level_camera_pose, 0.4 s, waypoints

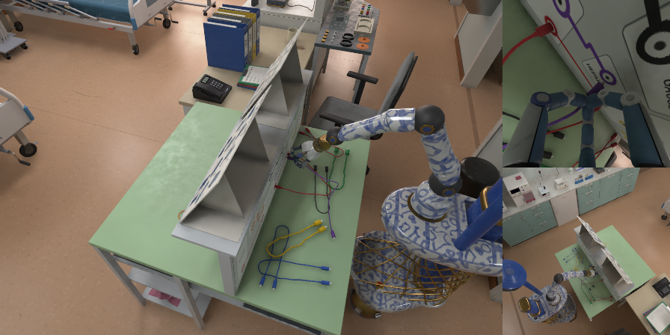R 196 1052 968, -55 80 23, -4 -31 95, 0, tips 0 -8 133, 6 3 130, -6 7 134. Base. Camera 1185, 0 75 66, 100 0 0
R549763492445580523496469595000t500500500i500500500m500500500 B500500500

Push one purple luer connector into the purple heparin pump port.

R547763492445580523494469595000t500510492i492495493m514489487
